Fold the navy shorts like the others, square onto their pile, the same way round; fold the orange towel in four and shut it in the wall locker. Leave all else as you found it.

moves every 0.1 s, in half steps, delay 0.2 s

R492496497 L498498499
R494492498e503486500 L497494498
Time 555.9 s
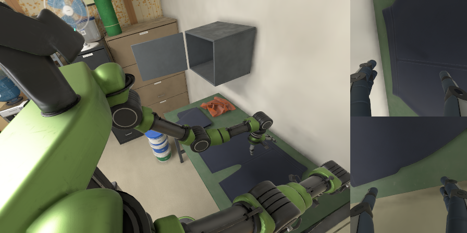C539 R598709320500600500597500524126t500425646i512574647m488574647e540623291 L596708403547588511415548479126t500575645i512426647m488426647e500647380

R494480498e504476501 L498480499e506478502
R494460498e500466500 L497462498e504464501
R492442497e503452500 L498444499e504450501
R491432496e504436501 L496434499e504442501
R492434494e508430503 L496436499e506438502
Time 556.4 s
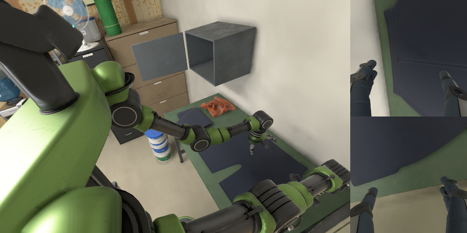C539 R598706320500600500597500524126t500425646i512574647m488574647e540621291 L596706403546588511415548479126t500575645i512426647m488426647e501645380

R494436495e508428503 L497438500e506436502
R494438495e506432502 L498442499e506436502
R492438497e504434501 L498442499e506436502
R492446497e500442500 L498448499e506438502
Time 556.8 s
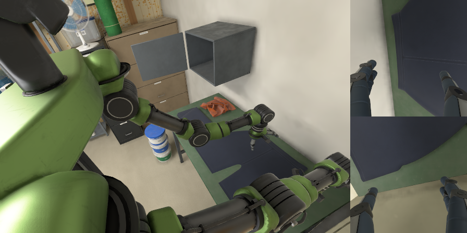C539 R598696320499600500597501524126t500425646i512574647m488574647e540612291 L596695403547588511415548479126t500575645i512426647m488426647e500635380

R492460497e506444502 L497462498e506446502
Re506460502
hold
hold
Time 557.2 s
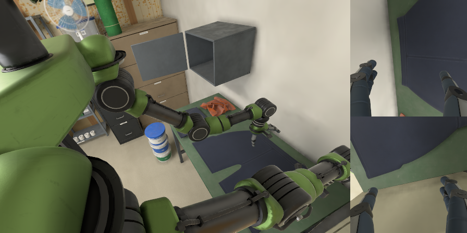C539 R598687320500600500597500524126t500425646i512574647m488574647e540603291 L596687403546588511415548479126t500575645i512426647m488426647e500626380

hold
L498496499
hold
Rt500502500i500498500m500498500 Lt500497500i500503500m500503500
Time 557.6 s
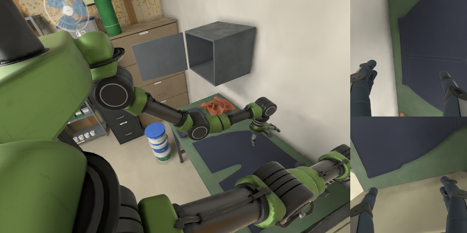C539 R598687320500600500597500524126t500425646i512574647m488574647e540600291 L596686403546588511415548479126t500575645i512426647m488426647e500625380

R492496497t500511500i500489500m500489500 L492498497t500489500i500511500m500511500
R494498498501502498500t500512500i500488500m500488500 L489500495498496499500t500488500i500512500m500512500
R493502500501506496500t500511499i500489499m500489499 L477502491498494499500t500489500i500511500m500511500
R494508501502510494500t500510499i500490499m500490499 L465504484496490499500t500489500i500511500m500511500
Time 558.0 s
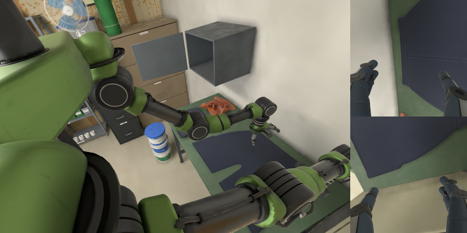C539 R598686320500600500597500524124t500429646i512570647m488570647e540600291 L596686403546588511415548479123t500571646i512431647m488431647e500625380

R496512502501514491500t500511500i500489500m500489500 L447508478494484498500t500489500i500511500m500511500
R496516505503516490500t500512500i500488500m500488500 L432512470494480498500t500489500i500511500m500511500
R495518506504520488500t500512500i500488500m500488500 L419516465492474497500t500489500i500511500m500511500
R494522508504524488500t500512500i500488500m500488500 L408518460490472497500t500489500i500511500m500511500
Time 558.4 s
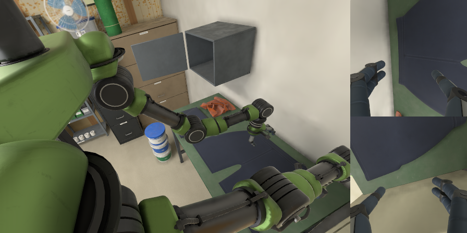C539 R598688321503600500598497518091t500446645i512553647m488553647e537606290 L590687401546588512417548472090t500554646i512447647m488447647e492632378

R492522507505528489500t500502500i500498500m500498500 L397518457488468496500t500495500i500505500m500505500
R492522507507530488500t500511499i500492500m500492500 L393520454488468496500t500494500i500505500m500505500
R491522506507530488500t500504500i500496500m500496500 L390520454487468498500t500499500i500501500m500501500
R488520506507530488500t500511499i500491499m500491499 L391518452487468498500t500495499i500504499m500504499
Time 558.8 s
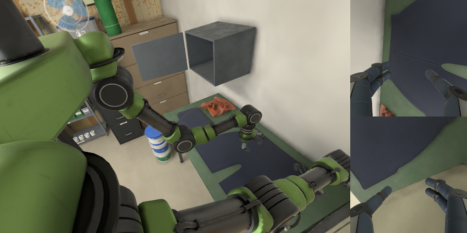C539 R598692322509600501599491506069t500456646i512542647m488542647e534612288 L577690395546588515423547458069t500544646i512457647m488457647e480639375

R486518505507530490500t500499500i500499500m500499500 L393516454487468498500t500485497i500512498m500512498
R484516505509530491500t500498500 L393516454487468501500t500498500i500501500m500501500
R481514506509530491500 L391516455486470502500i500500501m500500501
R479512505509530494500 L390514454486470505500i500497501m500497501
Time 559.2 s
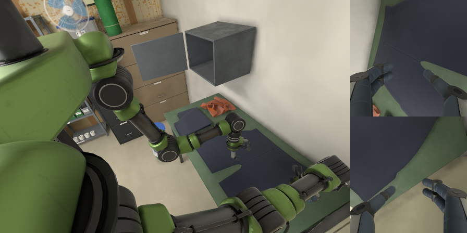C539 R597696324516599503598484488055t500464645i512536646m488536646e527620285 L558693387544588517433545441057t500537645i512462646m488462646e461646370

R476508505509530494500 L390514454485472507500
R475506504511530495500 L391514455484472508500
R473504503511530495500 L391514455484474508500
R470504503510530497500 L391512455486472509500
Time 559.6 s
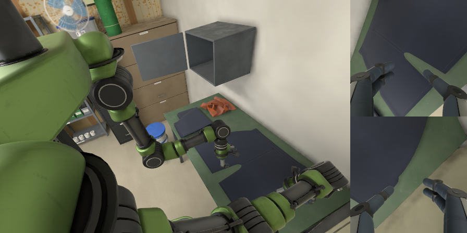C539 R594698325521598504593482470060t500461645i512538647m488538647e520627282 L540696380539590517444538426059t500539646i512462647m488462647e443649366

R469500502511530498500 L393512454486474509500
R468498504511528498500 L396510456484474508500
R469498502512526501500 L402510458485476507500
R469496502510524500500 L413508463488478506500
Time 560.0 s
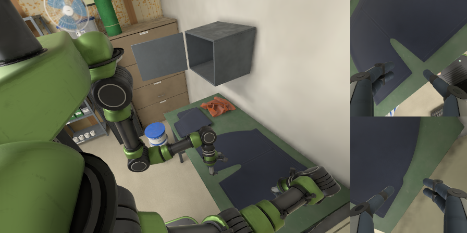C539 R589699326524597506585482450060t500461645i512538647m488538647e511635278 L519699371531594515457528414060t500539646i512462647m488462647e422648362

R473496500509520501500 L425506470490482507500
R477494501507516500500 L439506475491486506500
R483496500506510502500 L456504483493488502500
R487498501504508501500 L469502488496492502500
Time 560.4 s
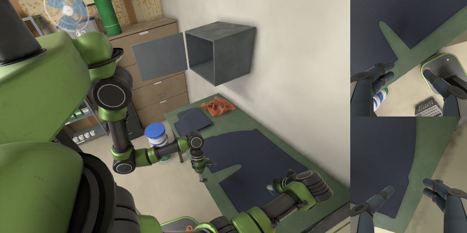C539 R584698326524597509578486438060t500461645i512538647m488538647e505639275 L505700365526596511467520408060t500539646i512462647m488462647e410645360

hold
L492500497
hold
hold
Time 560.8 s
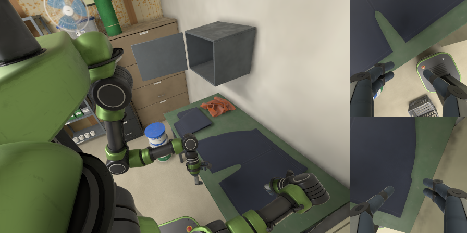C539 R582698326524597510575488435060t500461645i512538647m488538647e503640274 L500701363524596510471517406060t500539646i512462647m488462647e406643360

R498498499
hold
R497496498 L497498498
hold
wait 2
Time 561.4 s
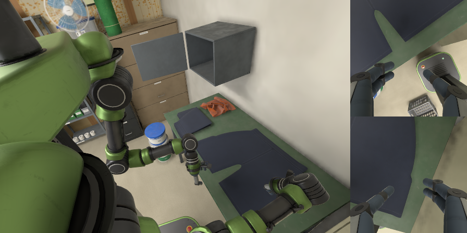C539 R582698326524596510575488435060t500461645i512538647m488538647e503640274 L500701363524597510471517406060t500539646i512462647m488462647e406643360

hold
B500506506
B500518518
B500532533
B499544545
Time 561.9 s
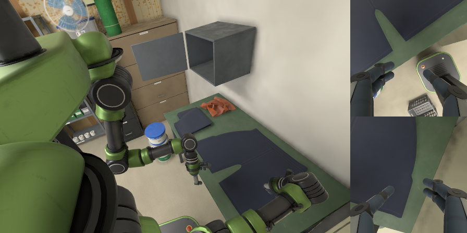C539 R582698328524596510575488435060t500461645i512538647m488538647e503640275 L499701364524596511472518406060t500539646i512462647m488462647e406643360

B498553554
B498557558
B498556557
B498550551
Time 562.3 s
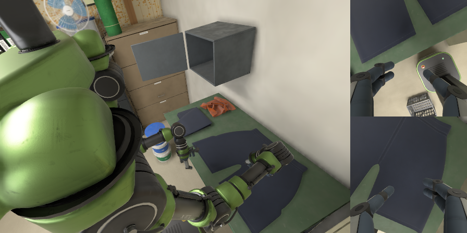C539 R572698368523597513584488446060t500461645i512538647m488538647e501640300 L485701392522597514485517403060t500539646i512462647m488462647e395643372

B498540542
B499527529
B500513514
hold
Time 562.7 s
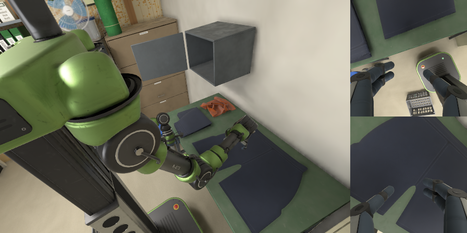C539 R555698406521597516590487459060t500461645i512538647m488538647e495640331 L466701418521597516499517401060t500539646i512462647m488462647e378643387

hold
hold
hold
L492500504
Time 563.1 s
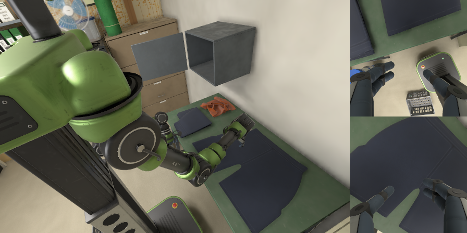C539 R555698408520597517591488460060t500461645i512538647m488538647e494640335 L465701419520596517500517402060t500539646i512462647m488462647e376643389

hold
hold
hold
hold
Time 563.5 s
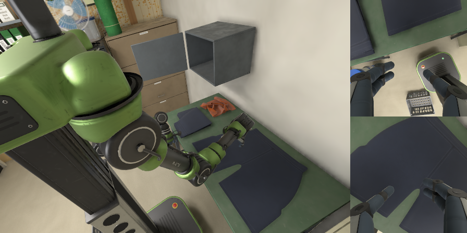C539 R554698409521596516591488460060t500461645i512538647m488538647e494640336 L464701420520596517500517401060t500539646i512462647m488462647e376643388

hold
hold
hold
B502500500
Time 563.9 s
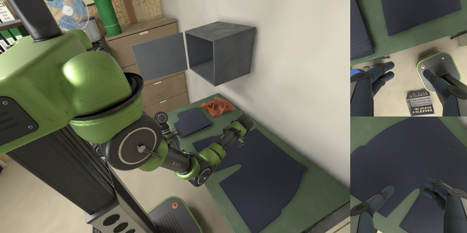C539 R554698409520597517591488460060t500461645i512538647m488538647e494640336 L465701419520597517500517401060t500539646i512462647m488462647e376643388

B508498502
B518496504
B529494507
B540493508
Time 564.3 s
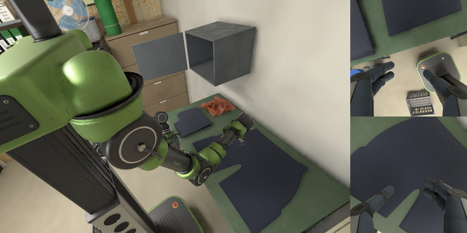C539 R555697410521596517591487460060t500461645i512538647m488538647e495640336 L465701420520596517500517401060t500539646i512462647m488462647e377643389

B548491510
B553490511
B555489513
B556489513
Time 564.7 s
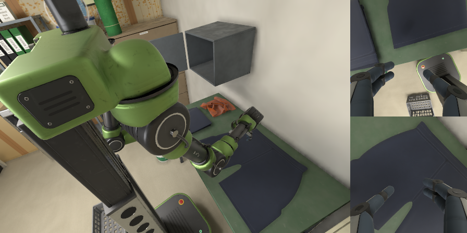C539 R571698419520596517592488462060t500461645i512538647m488538647e510640344 L481701428520596517503517402060t500539646i512462647m488462647e391643393

B555490512
B551491511
B545491510
B537492508
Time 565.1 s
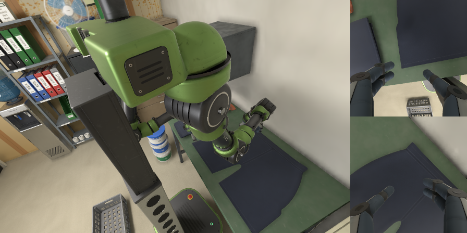C539 R593698435519597518593488466060t500461645i512538647m488538647e537640358 L502701440519597518507517402060t500539646i512462647m488462647e416643402

B527495506
B516497504
hold
hold
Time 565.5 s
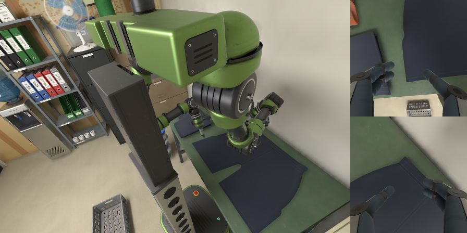C539 R603698443518597518594488468060t500461645i512538647m488538647e547640364 L512701445518597518509517402060t500539646i512462647m488462647e425643406

hold
hold
hold
hold
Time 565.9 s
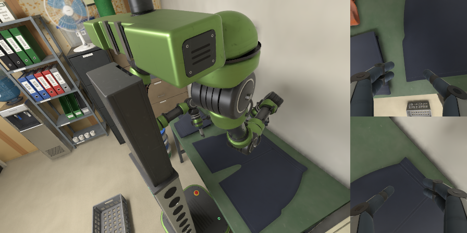C539 R602697442519596518594487468060t500461645i512538647m488538647e548640364 L511701445519596519509517402060t500539646i512462647m488462647e426643406

hold
hold
hold
hold
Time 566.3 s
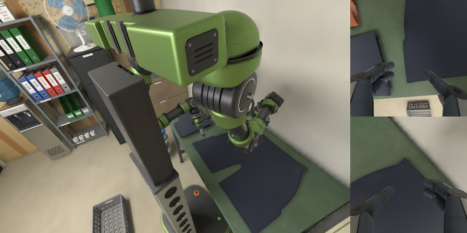C539 R603698443519597518594488468060t500461645i512538647m488538647e549640365 L513701446518597518509517402060t500539646i512462647m488462647e427643407

hold
hold
R502500497 L501500496
R503502492500502500500 L501502491498500499500
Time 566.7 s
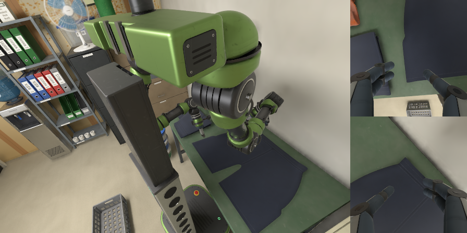C539 R603698443519596518594488468060t500461645i512538647m488538647e549640365 L512701445519596519509517402060t500539646i512462647m488462647e427643407

R505502486500504500500 L502504484
R507506480499508502500 L505506476496500499500
R511508471500510503500 L508510466494500498500
R516512465500512503500 L511514458490500497500
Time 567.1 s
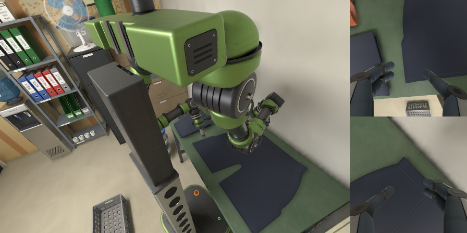C539 R603698442519597518594488467060t500461645i512538647m488538647e549640364 L513701444519597518509516402060t500539646i512462647m488462647e426643407

R522514457500516503500 L512516449488498496500
R525516452499518504500 L517518443486498495500
R529518444499520504500 L518522431485498494500
R529520440499520504500 L521524424484500495500
